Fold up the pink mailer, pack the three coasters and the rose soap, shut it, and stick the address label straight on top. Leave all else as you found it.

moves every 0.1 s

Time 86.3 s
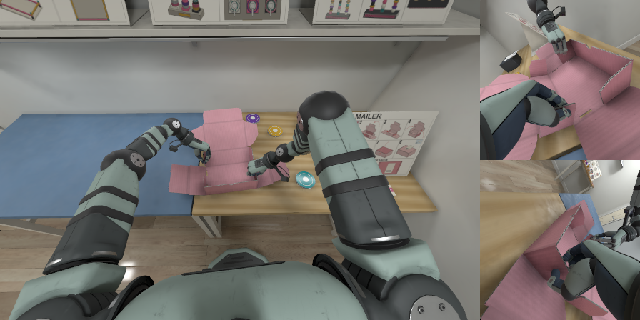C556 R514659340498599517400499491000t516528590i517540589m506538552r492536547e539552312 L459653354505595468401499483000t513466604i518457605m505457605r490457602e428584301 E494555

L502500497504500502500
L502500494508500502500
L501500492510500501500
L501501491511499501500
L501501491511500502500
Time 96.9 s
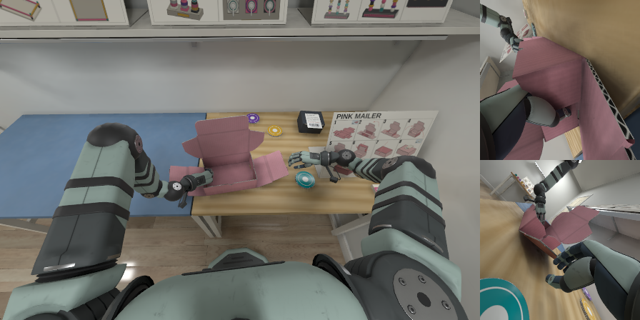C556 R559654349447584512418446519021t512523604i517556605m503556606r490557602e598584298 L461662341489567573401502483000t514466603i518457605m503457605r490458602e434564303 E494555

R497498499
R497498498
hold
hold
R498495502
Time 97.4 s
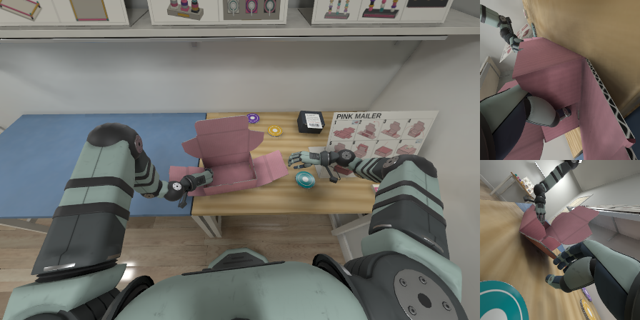C556 R558653349447584512418446519021t512523604i517556605m503557606r490557602e598583298 L461662341489567573401502483000t514466603i518457605m503457605r490458602e434564303 E494555

R497490504500499500500
R496488505e503497499
R496489504501498500500e503496498
R498493502
R498497500500500500500
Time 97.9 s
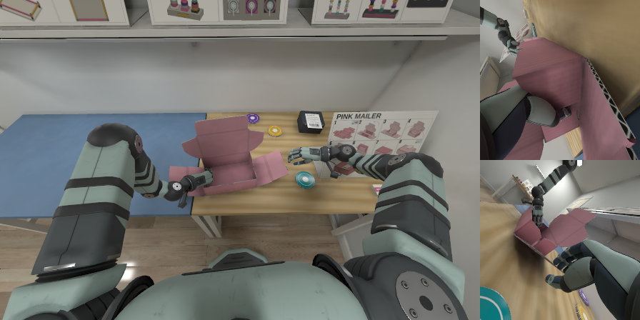C556 R557649351447584511418446517021t512523604i517556605m503557606r490557602e599581298 L461662341489567573401502483000t514466603i518457605m503458605r490458602e434564303 E494555

hold
hold
R498507499499504497500
R498515499498508494500
R498518498498510492500
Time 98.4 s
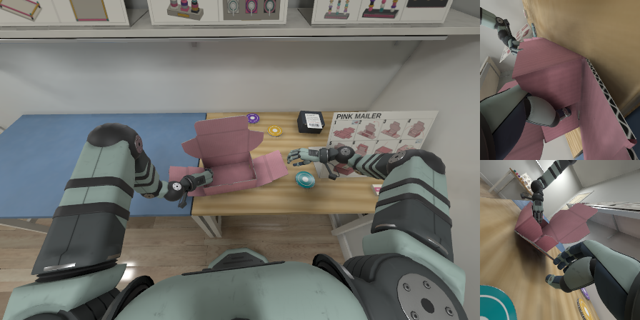C556 R557651351449585512417448521021t512523604i517556605m503557606r490557602e598578299 L461662341489567573401502483000t514466603i518457605m503458605r490458602e434564303 E494555

R499518498497510491500
R499518498497510491500
R499516498498508493500
R499509499499505496500
R499503499
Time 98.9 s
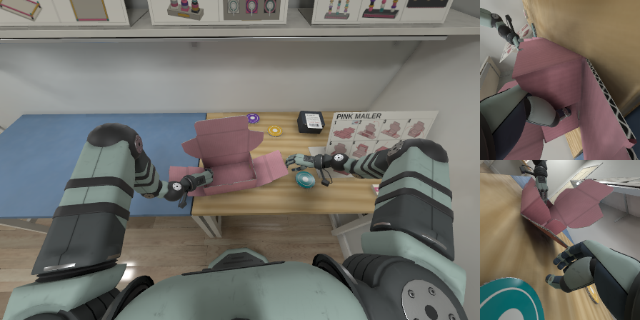C556 R558661351464592515416461536021t512523604i517556605m503557606r490557602e596573301 L461662341489567573401502483000t514466603i518457605m503458605r490458602e434564303 E494555

hold
hold
R494496498t500498500i500501500m500501500r500501500
R490493497t500495500i500505500m500504500r500504500
R489489497501499500500t500492500i500508500m500508500r500508500
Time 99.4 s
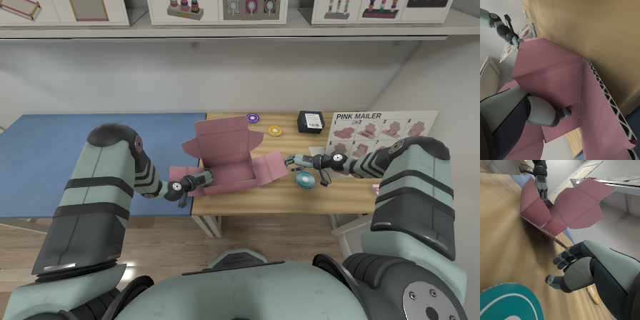C556 R556660350464592516416461537024t512521604i517558605m503558606r490558602e595571302 L461662341489567573401502483000t514466603i518457605m503458605r490458602e434564303 E494555

R491487496501499501500t500490500i500510500m500510500r500510500
R488483496502496505500i500508500
R483479496503493509500i501506500
R479479497503489510500i501504500
R476481498503487510500
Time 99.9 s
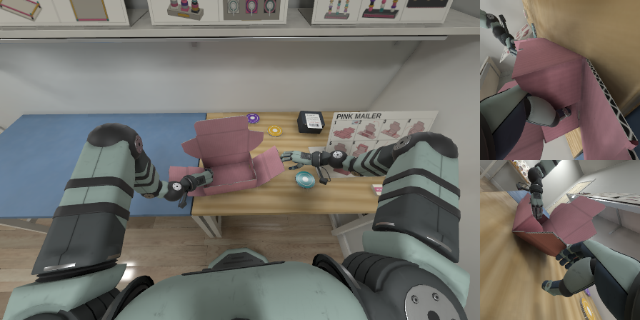C556 R549651348454587515417451527044t512512604i518568605m503567606r490568602e595568301 L461662341489567573401502483000t514466603i518457605m503458605r490458602e434564303 E494555

R471482498502485507500
R469483498501484503500
R467485499500483500500i500499500 Li498524486r500505498
R466489499500483500500i500498500
R465492498500483500500
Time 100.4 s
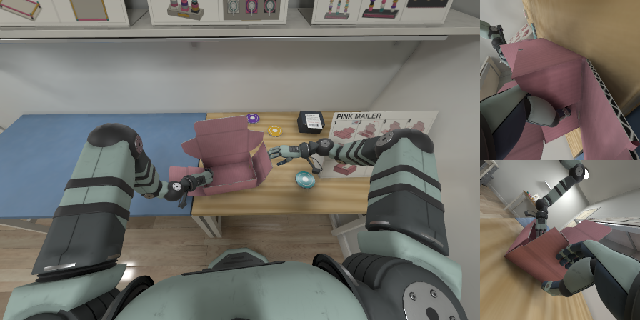C556 R533643347445584502416445502044t512511604i518569605m503567606r490568602e588570306 L461662341489567573401502483000t514466603i517456605m503458605r490458602e434564303 E494555

R465496498500483500500
R469501498500488500500m500501499
R475506496500494500500 Lt504465477r501506497
R479507496
R481508496m500501500
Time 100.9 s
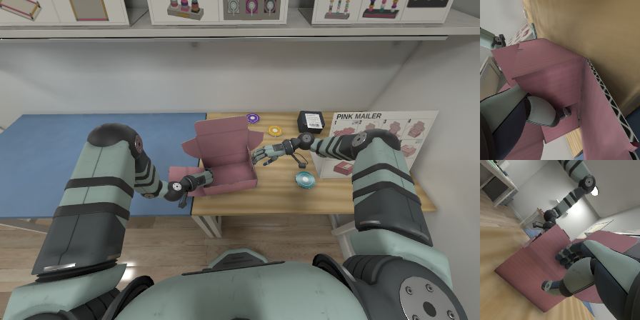C556 R519644346446584492417445487043t512511604i518567605m503568605r490568602e578575311 L461662341489567573401502483000t514466603i517456605m503458605r489459602e434564303 E494555

R484510497
R486512497i499502500m500500501
R488513497
R488513498500500498500i499503500
R489512499501500492500
